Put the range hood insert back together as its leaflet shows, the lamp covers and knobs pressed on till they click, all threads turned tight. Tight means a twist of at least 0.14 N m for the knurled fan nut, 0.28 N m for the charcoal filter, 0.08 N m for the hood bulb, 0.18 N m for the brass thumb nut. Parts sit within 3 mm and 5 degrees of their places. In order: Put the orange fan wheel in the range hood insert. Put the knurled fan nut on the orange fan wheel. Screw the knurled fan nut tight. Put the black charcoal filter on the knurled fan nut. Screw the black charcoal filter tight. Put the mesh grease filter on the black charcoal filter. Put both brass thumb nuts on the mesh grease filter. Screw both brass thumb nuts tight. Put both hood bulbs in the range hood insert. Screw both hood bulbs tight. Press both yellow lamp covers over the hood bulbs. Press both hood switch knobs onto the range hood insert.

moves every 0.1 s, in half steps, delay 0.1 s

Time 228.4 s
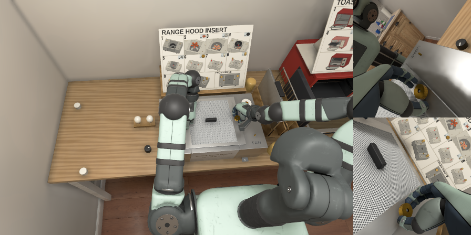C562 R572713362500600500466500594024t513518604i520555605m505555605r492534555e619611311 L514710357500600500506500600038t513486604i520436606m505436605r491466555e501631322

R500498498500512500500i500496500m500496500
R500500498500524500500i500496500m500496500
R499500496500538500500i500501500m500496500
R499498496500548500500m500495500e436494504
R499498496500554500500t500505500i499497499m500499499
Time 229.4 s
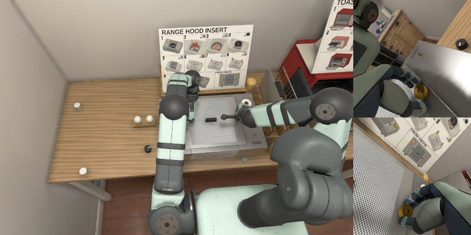C562 R572713362500600499541501591016t509521604i521549605m504551605r492534552e592609311 L514710357500600500506500600038t513486604i520436606m505436605r491466555e501631322

R503498495500546500500t508525491i497489496m500486493r500500498
R503498495500534500500t510527490i497487495m500485492r500500498
R503498495500518500500m500484492r500500498
Rt513527490r500500498
Rr500500498
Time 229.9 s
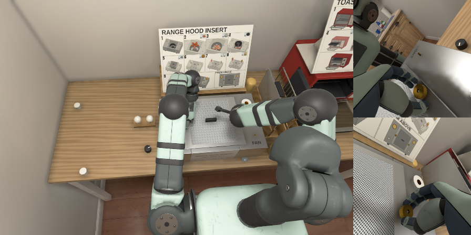C562 R573713362500600500562500578015t506522603i521548605m507552605r492534549e586611311 L514711357500600499506501600038t513486604i520436606m505436605r491466555e501631322

hold
Rt511521494i497490496m498487494r500501499
Rt504507499i499497499m499495499r500500501
Rt499500500i499500500m500501500
R504498497t500499500i499501500
R504498497m500500499
Rt501499499i500500499m500500499
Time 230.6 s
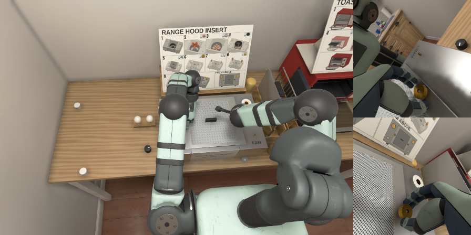C562 R573713362500600500562500578020t506520604i522551605m507553606r492534549e586611311 L514710357500600500506500600038t513486604i520436606m505436605r491466555e501631322

Rt500498500i500502500m500503500
Rt502494500i500509500m500508500r500500502
Rt504492501i499514500m499510500r500500504
Rt505495501i499511500m499508500r500500504
Rt504499501i499505500r500500504
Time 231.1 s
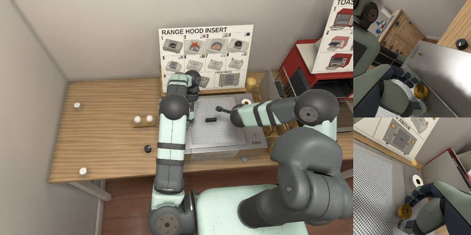C562 R573713362500600500562500578038t510513604i521563605m506563605r492534553e586611311 L514710357500600500506500600038t513486604i520436606m505436605r491466555e501631322

Rt502502500i499501500
Rt501502500
Rt501501500
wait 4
R499476496500496500500t500497500i500503500m499504500 L500478498500494500500
R492452499500490500500t500496500i500504500m499505500 L496458499500484500500
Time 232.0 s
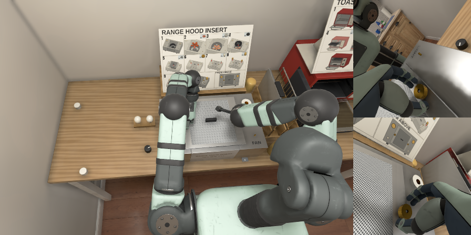C562 R573711362500600499561500579038t512514605i520565605m506565606r492534555e587610310 L514709357500600499504501600038t513486604i520436606m505436605r491466555e500630322

R464442504500470500500t500496500 L483446495500456500500
R433444511500448500500 L469448493500428500500
R406456519502428500500 L456454493500412500500
R391468525502414500500 L452462493500408500500
R389478528500410500500 L454470493500408500500
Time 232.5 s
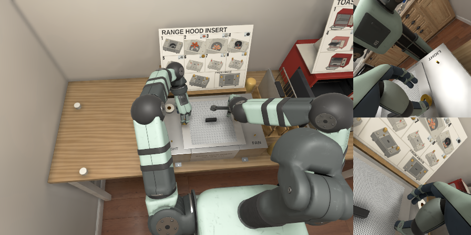C562 R554699366500600500515500599046t512510605i520568605m505569606r492534555e590605305 L506697356500600499445501584038t513486604i520436606m505436605r491466555e478622315

R395484527500414500500 L458472492500408500500
R408486522502426502500 L458474492500406500500
R422488516502442502500 L458476492500406500500
R437490512500458502500 L456476493502406500500
R455494509500474500500 L456476493502408500500e447480417
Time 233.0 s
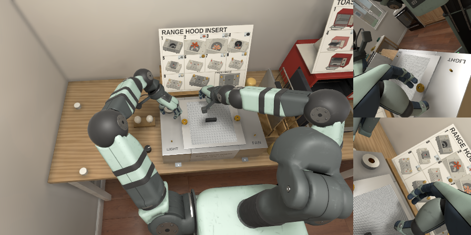C562 R531696372500600500456500590046t512510605i520568605m505569606r492534555e589609310 L494691355501600500401501513038t513486604i520436606m505436605r491466555e459614296

R478498503500488500500 L456478493500408500500e455484418
L458478492500410502500e468484422
L463480494500422502500
R506498499500500502500 L469482495500436500500
L473486496500442500500e473510456
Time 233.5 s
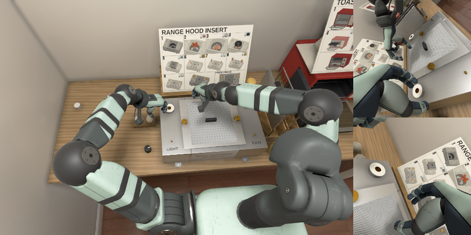C562 R528695372500600500451500587046t512510605i520568605m505569606r492534555e588610312 L483686354501600501419501442038t513486604i520436606m505436605r491466555e451610276

R502500500 L475488498500448500500e438548463
L475488496498456500500e427566475
L473486494498460502500e447556486
L475486494500462502500e468540491
L479486493500462502500e477530494
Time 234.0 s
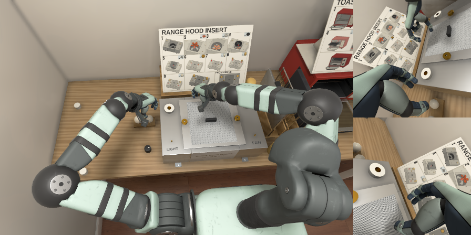C562 R527696373500600500451500587046t512510605i520568605m505569606r492534555e588610312 L475683353501600501449501414038t513486604i520436606m505436605r491466555e437623268

L479486493498464502500e483522497
L485490496500476502500
L493496497500490500500
hold
hold
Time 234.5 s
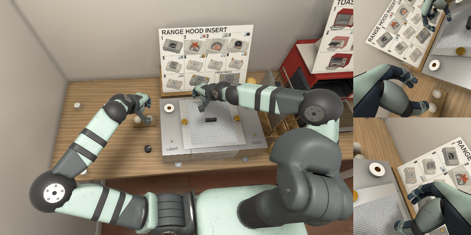C562 R527696373500600500451500587046t512510605i520568605m505569606r492534555e589610312 L472681353501600501465501406038t513486604i520436606m505436605r491466555e434626267

hold
hold
R504498497 L504498499
R504498497 L506498499
R504498497
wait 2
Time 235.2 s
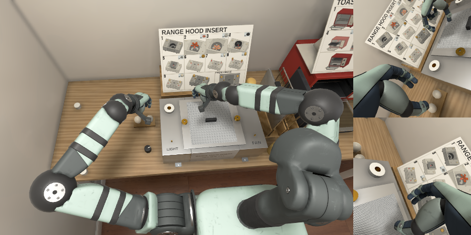C562 R528696373500600500451500587046t512510605i520568605m505569606r492534555e589610312 L472681353500600501465501406038t513486604i520436606m505436605r491466555e435626268

hold
B501503507
B502510521
B503519539
B503527553
B504532563
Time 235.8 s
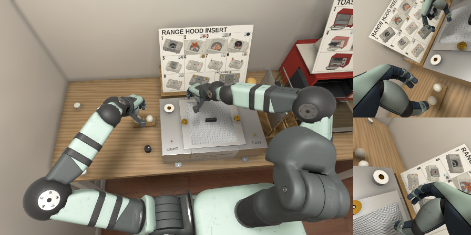C562 R514696371499600500444500583046t512510605i520568605m505569606r492534555e575610316 L460680347500600500472500404038t513486604i520436606m505436605r491466555e426626256

B504533567
B504532566
B504529560
B503523547
B502515531
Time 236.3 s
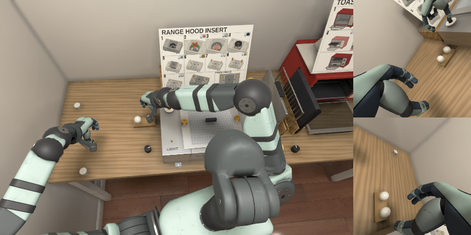C562 R467696359500600500427500568046t512510605i520568605m505569606r492534555e543610319 L421681323501600501495501400038t513486604i520436606m505436605r491466555e410626229

B501507514
hold
R509500503
hold
hold
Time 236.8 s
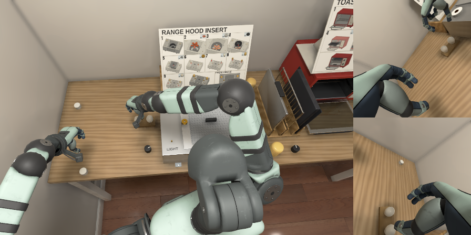C562 R462696356500600500424500565046t512510605i520568605m505569606r492534555e539610319 L416680319500600501499501400038t513486604i520436606m505436605r491466555e409625226

hold
hold
hold
hold
hold
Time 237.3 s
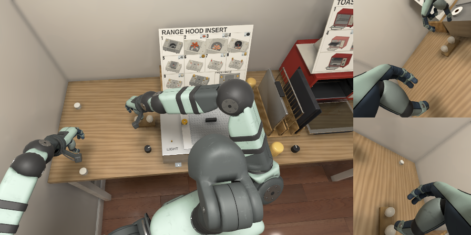C562 R461696356500600500424500565046t512510605i520568605m505569606r492534555e539610319 L415681318500600501499501400038t513486604i520436606m505436605r491466555e409626226

hold
R496516511
R490536528
R485558549
R481574562500502500500
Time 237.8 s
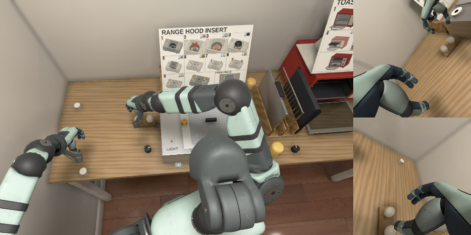C562 R459701360500600500424500565046t512510605i520568605m505569606r492534555e535616324 L416681318500600501499501400038t513486604i520436606m505436605r491466555e409626226

R483584559
R487580545
R494564525
R500546510
R501524504
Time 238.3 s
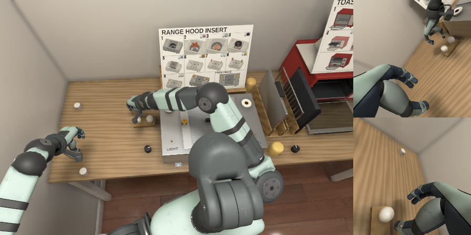C562 R455720372500600500424501565046t512510605i520568605m505569606r492534555e528630331 L415681319500600501499501400038t513486604i520436606m505436605r491466555e409626225

hold
hold
R504498497
R504500497
R502514498500502500500
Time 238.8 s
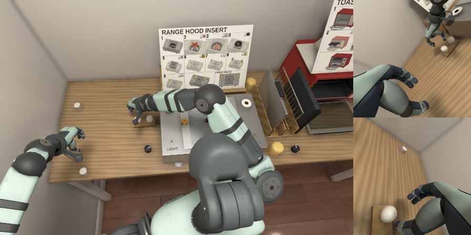C562 R455722372500600500424500565046t512510605i520568605m505569606r492534555e527631332 L416681319500600501499501400038t513486604i520436606m505436605r491466555e409626225

R500528498
R499534496
R502534498
R502532500
R502532500t500503500i500498500m500498500
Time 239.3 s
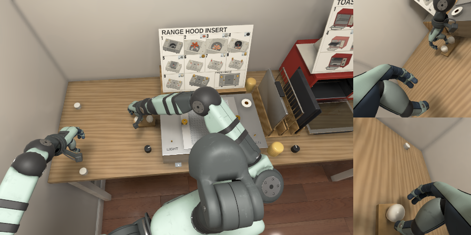C562 R454731372500600500425500566046t512510605i520568605m505569606r492534555e525637333 L416681319500600501499501400038t513486604i520436606m505436605r491466555e409626226

R504528497t500506500i500495500m500495500
R504524497m500495500
R504514497t500505500i500495500m500495500
Rt500504500i500495500m500495500
R502498500t500504500i500495500m500494500
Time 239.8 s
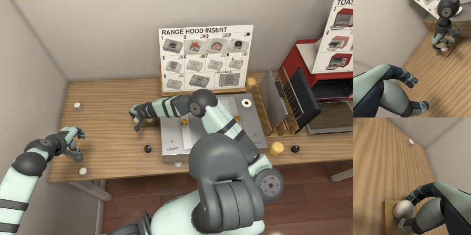C562 R454736371500600500425500566033t512517605i520562605m505562606r492534555e524640334 L416681319500600501499501400038t513486604i520436606m505436605r491466555e409626225

Rt500504500i500495500m500494500
Rt500499500i500501500m500494500
Rt501504499i499498499m500498499
Rt501511498i499496499m500497498r500500499
Rt501514497i499494499m500497498r500500497
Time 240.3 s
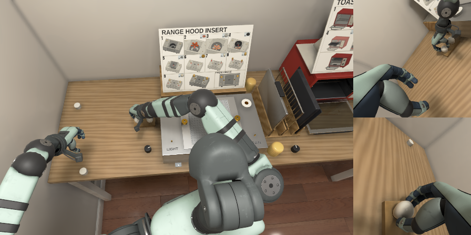C562 R454736371500600500425500566030t513517605i520560605m505558605r492534555e524641334 L416681319500600501499501400038t513486604i520436606m505436605r491466555e409626225

hold
Rm500495498
Rr500500498
Ri499493499m500494498r500500498
Rr500500498
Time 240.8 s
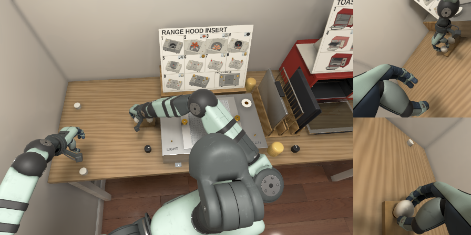C562 R454736371500600500425500566028t513518604i520560605m505559605r492534551e524641334 L416681319500600501499501400038t513486604i520436606m505436605r491466555e409626225

Rr500500498
R504484497t500512497r500500498
R504458497r500501498
R508426499t500513497i499493498
R518400497500496500500m500494498r500501499
R536388496500494500500t501513497
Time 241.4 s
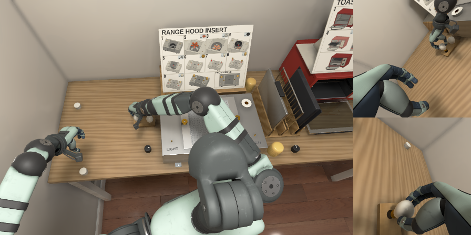C562 R455726372500600500425500566028t512519604i520560605m505559605r492535548e528631332 L416681319500600501499501400038t513486604i520436606m505436605r491466555e409626225

R558390495500492500500t502514497i499492498m500493498r499501499
R580402496500492500500t502515497
R597416497500490500500e600436492
R609432497498490500500e608450493
R617442498498490500500
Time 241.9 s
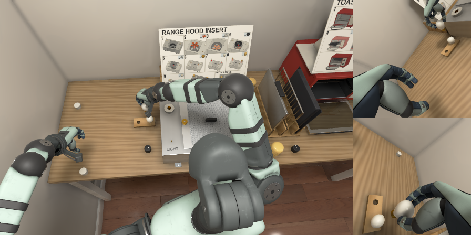C562 R474700371500600501420500560028t512519604i520560605m505558605r491536547e551612328 L416681319500600501499501400038t513486604i520436606m505436605r491466555e409626226

R621452497500490500500
R623458495500490500500
R623464495498490498500
R623464497498490498500
R619466498500492500500
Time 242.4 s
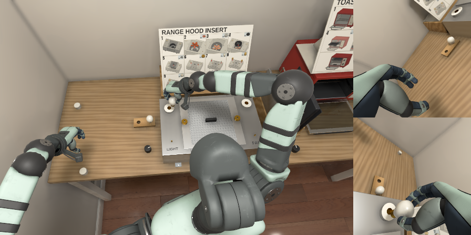C562 R505688371500600500415500553028t512519604i520560605m505558605r491536547e581606320 L416681319500600501499501400038t513486604i520436606m505436605r491466555e409626225

R611468497500492500500
R595472497e581514471
R571478499500496498500e585542497
R544486499e573554515
R522494501e539534514
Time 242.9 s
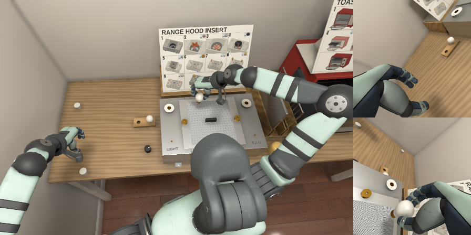C562 R529681370499600500412499548028t512519604i520560605m505558605r491536547e605613315 L416681318500600501499501400038t513486604i520436606m505436605r491466555e409626226

hold
R500498498
hold
hold
hold
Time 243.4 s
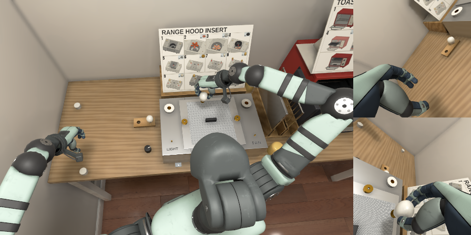C562 R531680370500600500413500548028t512519604i520560605m505558605r491536547e606614315 L416681319500600501499501400038t513486604i520436606m505436605r491466555e409626226

R500498498
hold
hold
hold
hold
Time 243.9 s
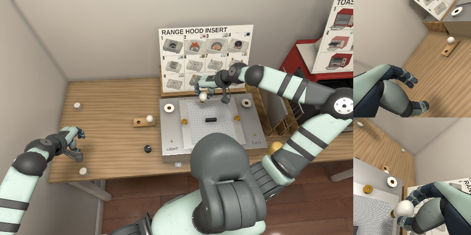C562 R530680370500600500413500548028t512519604i520560605m505558605r491536547e606614315 L416681319500600501499501400038t513486604i520436606m505436605r491466555e409626226

B500500499
B499495491
B497488475
B494479458
B492473444
B491468435
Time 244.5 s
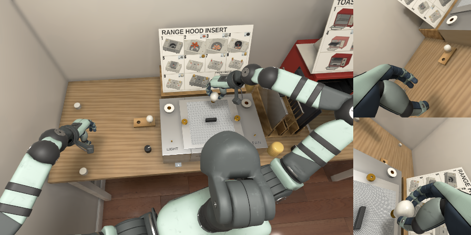C562 R552680370501600500418500558028t512519604i520560605m505558605r491536547e622614307 L432681331501600501488501401038t513486604i520436606m505436605r491466555e416625240

B490467431
B490469434
R495498495500500500500 B492473443
B494479456
B496487472
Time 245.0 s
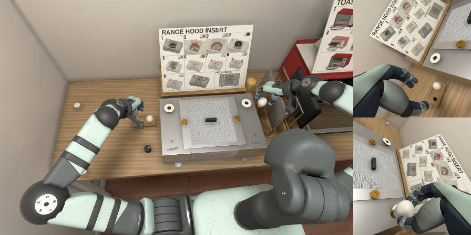C562 R596680362499600500433500574028t512519604i520560605m505558605r491536547e649614286 L471680350500600501467501406038t513486604i520436606m505436605r491466555e433626265

R492498501
hold
hold
hold
hold
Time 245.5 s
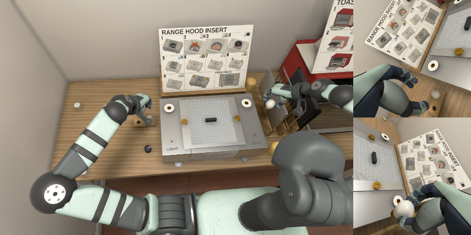C562 R598680361500600500434500575028t512519604i520560605m505558605r491536547e651614284 L473681352501600500465501406038t513486604i520436606m505436605r491466555e435626267

hold
hold
hold
hold
L498518510500504500500t500502500i500498499m500498500e495512517
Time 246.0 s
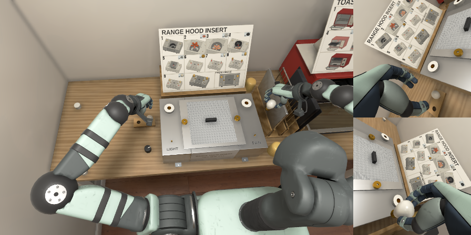C562 R599680361500600500434500576028t512519604i520560605m505558605r491536547e651614283 L473681352500600501465501406038t513486604i520436606m505436605r491466555e435626267

L496540525500510500500t500504500i500496499m500496500e489526536
L492566542500516500500i500496500e492534552
L490584554500522500500e500532563
L490598562500528500500e507530574
L489602560502532500500e514532579
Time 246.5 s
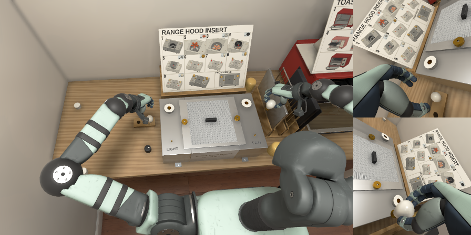C562 R599680361500600500434500576028t512519604i520560605m505558605r491536547e651614284 L472699364500600500450500413046t513490604i520431606m506432605r491466555e434633280

L490598550502528502500e515534572
L494586537502522502500e516534562
L497566523502516500500e511530547
L498548510500510500500e507526531
L500524502500506500500e502516514
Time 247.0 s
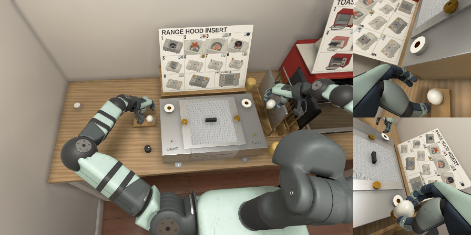C562 R599680361500600500434500576028t512519604i520560605m505558605r491536547e651614283 L470719374500600499435500424046t513490604i520431606m506432605r491466555e438641294

Le503506508
L502500498
hold
L500502498
L502518498
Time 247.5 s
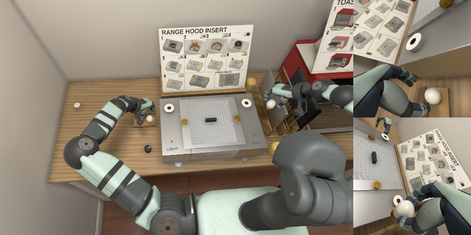C562 R599680361500600500434500576028t512519604i520560605m505558605r491536547e651614283 L470721374500600500434500425046t513490604i520431606m506432605r491466555e438642295

L504536499502498500500
L504542499
L502540498t500497500i500502500m500502500
L500538498t500494500i500505500m500505500
L499534496
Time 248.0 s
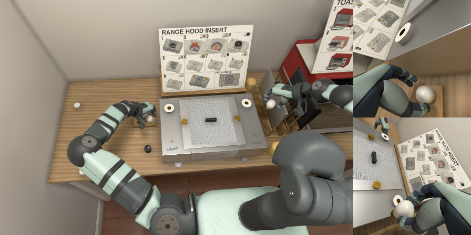C562 R599680361500600500434500576028t512519604i520560605m505558605r491536547e651614283 L471731374500600500435500424042t513488605i520433606m506434605r491466555e438646298

L500520498t500495500i500505500m500505500
L502506498t500496500i500506500m500505500
Lt500496500i500506500m500505500
Lt500496500i500506500m500505500
Lt500498500i500502500m500501500
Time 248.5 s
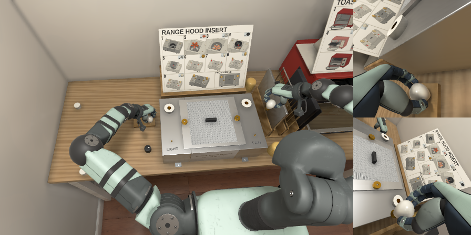C562 R599680361500600500434500576028t512519604i520560605m505558605r491536547e651614283 L471734374500600500435501424030t513483605i520440606m506440605r491466555e438648299

Lt500492498i500504499m500502499r500500499
Lt501485497i499506498m500505498r500500497
Lt501484496i499508498m500506498
Lt501484496i499509498m499508498
Lr500500498
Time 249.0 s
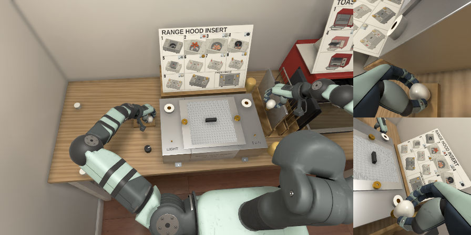C562 R599680361500600500434500576028t512519604i520560605m505558605r491536547e651614283 L471734374500600500435501424028t513481604i520441606m505441605r491466552e438648299

Lr500500498
Lr500500498
Lr500499498
hold
L498498498t502485497r500499498
hold
L498498498
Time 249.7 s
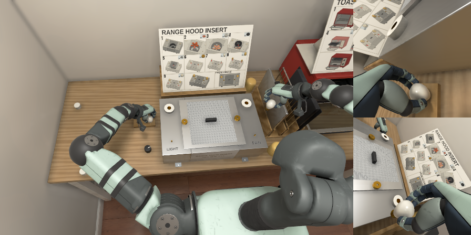C562 R599680361500600500434500576028t512519604i520560605m505558605r491536547e651614283 L470734374500600500435500424028t513482604i520441606m505441605r491465549e438648299

Lr500499499
hold
hold
R490504516500490500500 L500472498
R480510538500476500500 L502442498500502500500
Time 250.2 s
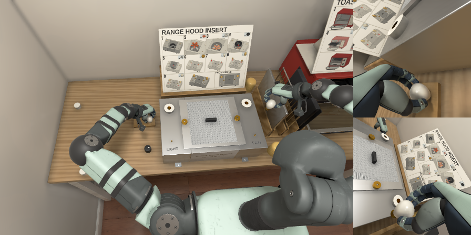C562 R599680361500600500434500575028t512519604i520560605m505558605r491536547e650614285 L470733374500600500435500424028t513482605i520441606m505441605r491464547e438647298

R467518564500454500500 L504412499500510500500
R460524579502438500500 L508394501500518500500
R461536577502436500500 L521382503500526500500
R467544564502442500500 L537380502500532500500e526450500
R480544538500456500500 L559392501500532500500e534456511
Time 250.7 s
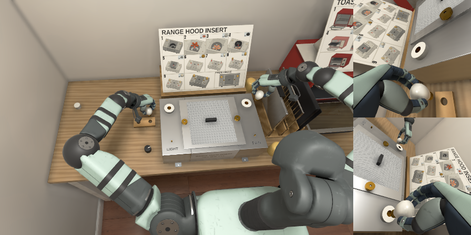C562 R589688379501600500407501537028t512519604i520560605m505558605r491536547e638620309 L473708374500600501424501435028t513482605i520441606m505441605r491464547e441634294

R490538516500472502500 L575406500500532500500e542460522
R498520502502488502500 L587432499500528500500
L587458501500524500500
R502500498 L563494500500518500500
R500500498500500500500 L535520501500510500500
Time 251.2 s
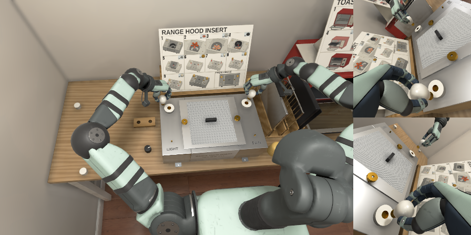C562 R587694383500600500402500519028t512519604i520560605m505558605r491536547e635624315 L493690375500600501410500456028t513482605i520441606m505441605r491464547e451627300

L514520500500504498500
hold
Rm500494499
hold
hold
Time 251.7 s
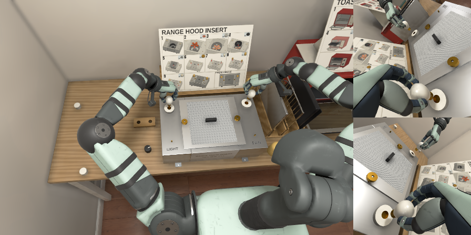C562 R587694383500600500402500519028t512519604i520560605m505559606r491536547e635624315 L496693375501600500409501459028t513482605i520441606m505441605r491464547e451628301

hold
R502516498 L500516500498500502500
R499530496498500500500 L500530502497500505500
R499536496 L500534502497500505500t500484496i498509498m501507498
R500532498 L500530502
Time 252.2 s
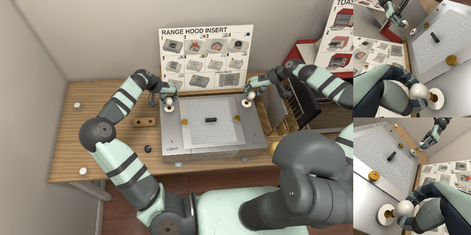C562 R587698383500600499402500519028t512519604i520560605m505559606r491536547e635626316 L496697376499600499409498459028t513482605i520441606m505441605r491464547e452629303

R501526496 L500524498500500502500
R501518496 L499518496
R501510496 L501508496
hold
hold
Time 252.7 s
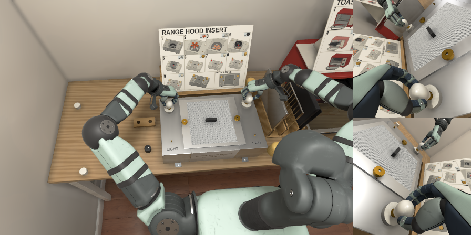C562 R587704383500600499402500519028t512519604i520560605m505559606r491536547e635628318 L496702376498600499409498459028t512482605i519441606m506441605r491464547e452630304

Rt502516496i499490498m500492497 Lt502483496i499510498m499508497
R502502498500504500500 L500502498500504500500t502482495
R502502498500522500500 L500502498500524500500
R502502498498548500500 L501502496500548500500
R502502498498578500500 L501502496500578502500
R503502495500600500500e518480471 L501502496500602502500
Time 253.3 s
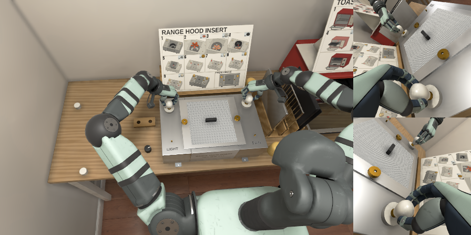C562 R587704383499600499409500542027t512519604i520560605m505558605r491536547e638625314 L496702376498600500402498482028t513482604i520441606m505442605r491464547e458631309

R501502494500612500500 L501502494500612500500
R501502494500614500500 L501502494500614500500
R501500494500614500500 L499500492500616502500
R499500494500614500500 L499500492500618502500
R499500494500614500500 L499500492498616502500
